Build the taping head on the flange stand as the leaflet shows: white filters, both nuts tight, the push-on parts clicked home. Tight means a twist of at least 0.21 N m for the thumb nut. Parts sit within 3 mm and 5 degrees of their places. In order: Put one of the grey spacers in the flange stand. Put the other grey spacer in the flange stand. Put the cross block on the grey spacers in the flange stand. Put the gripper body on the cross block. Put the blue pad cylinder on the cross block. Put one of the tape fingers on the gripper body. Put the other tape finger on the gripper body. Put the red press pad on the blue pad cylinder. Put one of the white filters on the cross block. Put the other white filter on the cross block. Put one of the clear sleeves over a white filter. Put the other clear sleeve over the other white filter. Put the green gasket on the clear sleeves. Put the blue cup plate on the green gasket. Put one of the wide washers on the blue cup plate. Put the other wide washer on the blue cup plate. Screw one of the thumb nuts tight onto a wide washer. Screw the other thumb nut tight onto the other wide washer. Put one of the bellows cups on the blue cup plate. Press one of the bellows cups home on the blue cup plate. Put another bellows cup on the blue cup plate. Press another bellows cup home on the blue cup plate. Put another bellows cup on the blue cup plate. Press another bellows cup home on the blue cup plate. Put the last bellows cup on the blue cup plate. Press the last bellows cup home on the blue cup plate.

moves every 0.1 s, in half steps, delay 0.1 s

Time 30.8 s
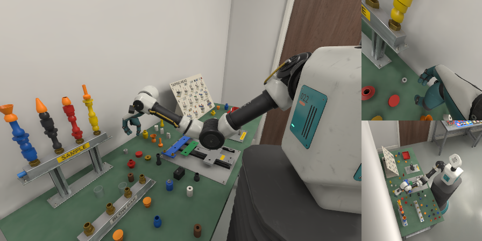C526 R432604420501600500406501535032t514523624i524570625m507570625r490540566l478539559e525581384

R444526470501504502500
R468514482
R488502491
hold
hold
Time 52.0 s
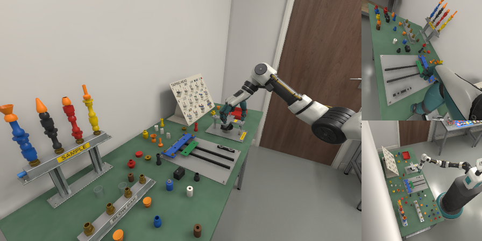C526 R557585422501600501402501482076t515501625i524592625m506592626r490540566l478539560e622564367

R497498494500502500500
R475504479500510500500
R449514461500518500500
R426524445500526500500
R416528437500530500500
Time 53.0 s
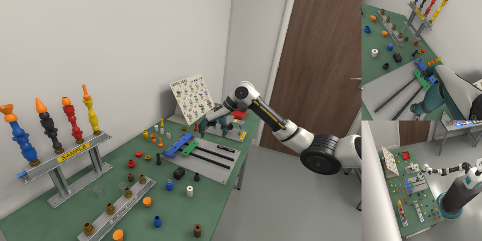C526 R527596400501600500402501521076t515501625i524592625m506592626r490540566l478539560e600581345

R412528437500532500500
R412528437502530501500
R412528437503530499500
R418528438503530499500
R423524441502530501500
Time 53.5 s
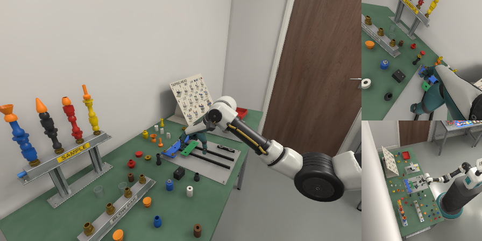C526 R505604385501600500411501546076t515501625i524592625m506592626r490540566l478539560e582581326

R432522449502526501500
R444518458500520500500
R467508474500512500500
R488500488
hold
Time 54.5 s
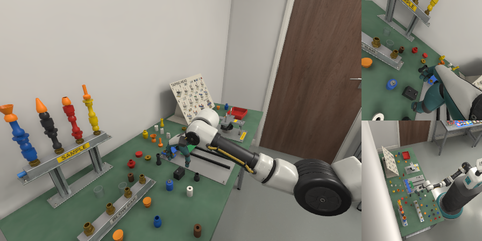C526 R493608377501600500419501559056t515510625i524582626m506581626r490540566l478539560e575577318

R501492498t500508500i500495500m500495500
Rt500502500i500496500m500497500
R499492497t500503500
R500498496i500497499m500497499
R503520495t500508499i500495499m500495499r500501498l500501498
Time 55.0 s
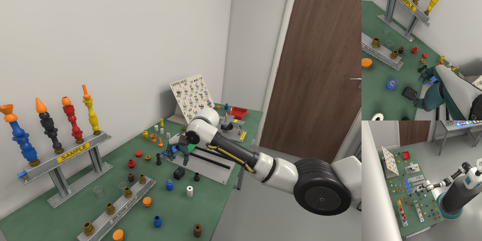C526 R493607377501600500419501559043t515517625i524575625m506575625r490540566l478539560e575577318

R504546493t500501500i500501500m500501500r500500501l501500500
R503558495i500502501m500502501r500500501
R502554497l500500501
R502542497
R502532497
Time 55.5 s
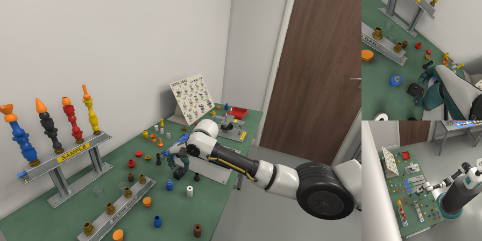C526 R493620377501600500419501559042t515519625i524575626m506575626r490540566l479539560e577579317

R500518496
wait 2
R501496498
hold
Rt500506500i500494500m500494500
hold
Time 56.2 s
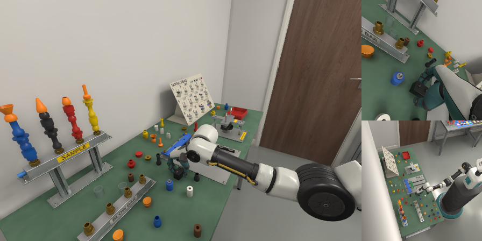C526 R493623377501600500419501559040t515520625i524574626m506574626r490540566l478539560e578580317

Rt500506500i500494500m500494500
Rt500505500i500493500m500494500
Rt500505500i500494500m500494500
Rt500505500i500493500m500494500
Rt501507498i499495498m500496498
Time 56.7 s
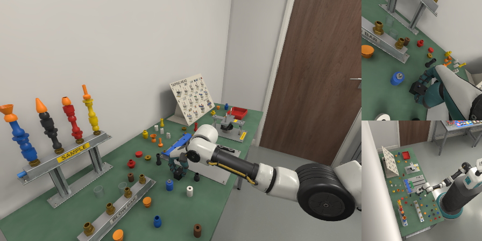C526 R493622377501600500419501559025t515526625i524565626m506566626r490540566l478539560e577580317

Rt502521493i498490496m500491495r500500497l501500498
Rt504533487i498485494m499486493
Rt504536485i498483494m499484493r500500497l501500497
R503478499i498482494r500500497
R507450504r500500497l501500497
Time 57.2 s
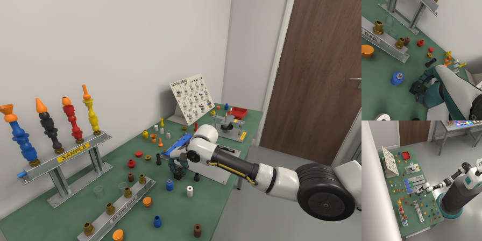C526 R494622377501600500419501559022t515528624i524565625m506565625r490540563l479539557e578580317

R526434520m499483493r500500497
R554440543500498500500r500500497l500500498
R575458562l500500498
R581468571500498500500i497481493r500501497l500500498
R581472571500498500500
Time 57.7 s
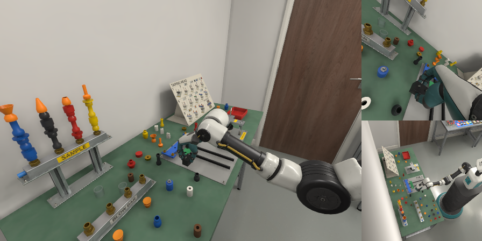C526 R506610388500600500418500558022t515528624i524565625m506565625r491540558l479539553e584583325

R581472571
R580470570500498500500r499501499l500501499
R581472571501498498500
R583472572501498498500
R583472572r500502499l500501499
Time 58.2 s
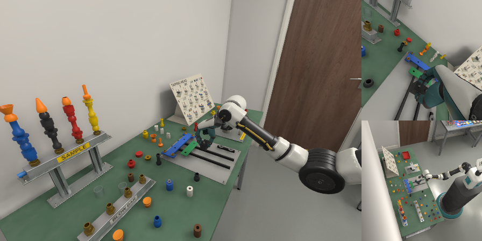C526 R527604407501600501417501556022t515528624i525565625m506565625r490541557l479540552e599584340

R582472569500498500500
R582472569
R582470569500498500500
R581470571
R581472571500498500500
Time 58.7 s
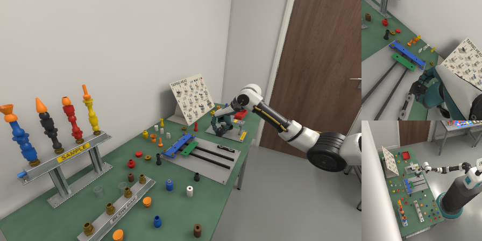C526 R547598425501600500417501555022t515528624i525565625m506565625r490543556l478541551e616578356

R581472571500498500500
R582476569500498500500
R584480570
R582488569500498500500
R579492567
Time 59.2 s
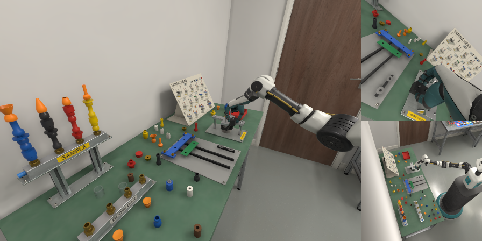C526 R568594443501600500416501554022t515528624i525565625m506565625r490543556l478541551e628567366

R571494560
R562494552
R543494534501498498500
R521494515
hold
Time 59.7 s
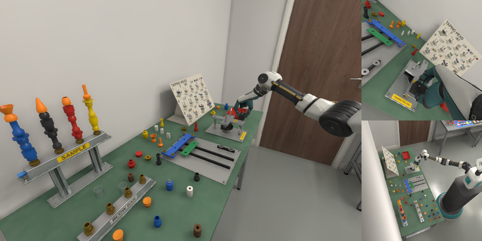C526 R581594455502600500415502552022t515528624i525565625m506565625r490543556l478541551e629559371

hold
hold
hold
R500500493502504501500
R500504493
R500506493500504500500
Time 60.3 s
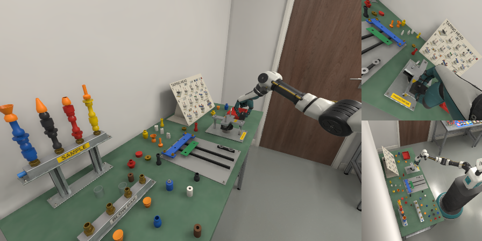C526 R580594455502600500416501554022t515528624i525565625m506565625r490543556l478541551e631561370

R500502496
hold
hold
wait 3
R501494494
hold
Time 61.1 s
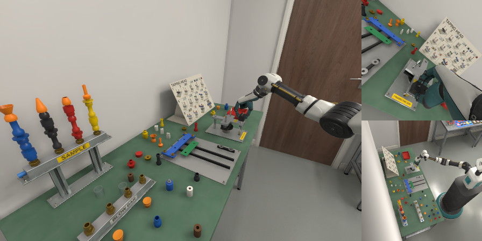C526 R580596455502600500416501555022t515528624i525565625m506565625r490543556l478541551e630561370

hold
hold
R502500497
R503504499
R502510497
R500508496
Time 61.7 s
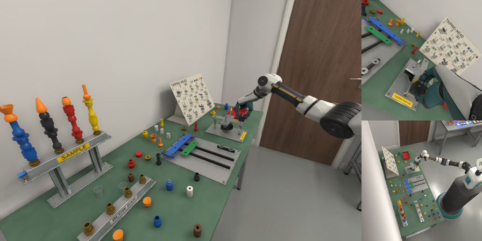C526 R581597455502600500416502555022t515528624i525565625m506565625r490543556l478541551e630561370

R500506496
hold
hold
hold
R502506497
R500514496500498500500
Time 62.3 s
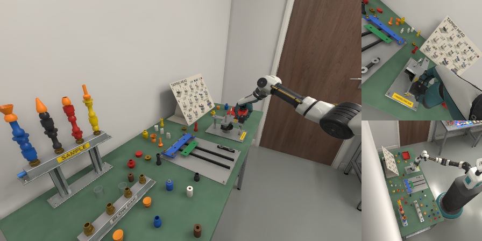C526 R581598455502600500416501555022t515528624i525565625m506565625r490543556l478541551e630561370

R501518494
R501516494
R501520494
R500522496
R500524496
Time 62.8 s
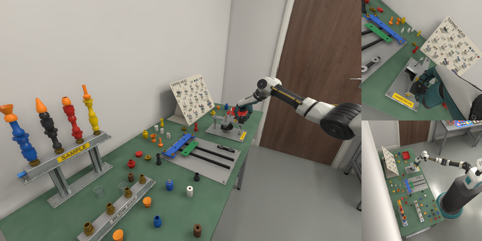C526 R581600455501600501416500554022t515528624i524565625m506565625r490543556l478541551e630562370

R500518496
R501502494
R501488494
R501484494
hold
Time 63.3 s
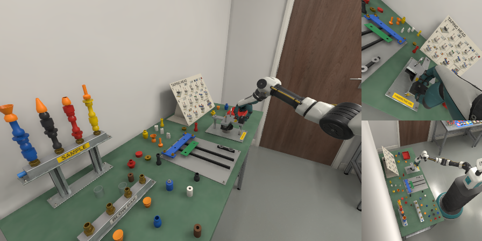C526 R580600455502600500416501554022t515528624i524564625m506565625r490543556l478541551e630562370

hold
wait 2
Rt502518494i498490497m500491496
R503490495t501500500i500499500m500499500
R503488495t500498500i500502500m500502500
R501484494t500496500i500504500m500504500
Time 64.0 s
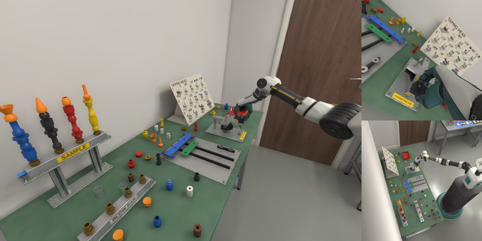C526 R581599455502600500416501554025t515527624i524566626m506567626r490543556l478541551e631562370

R494462487t500490499i500510499m500509499r500499502l500499501
R481444477500498500500t500491500m500509500r500497503l501497503
R456456456500492500500t500495500i499505500m500505500r500498506l501499505
R433486433500488500500r500499504l500499504
R418508418500486500500l500499503
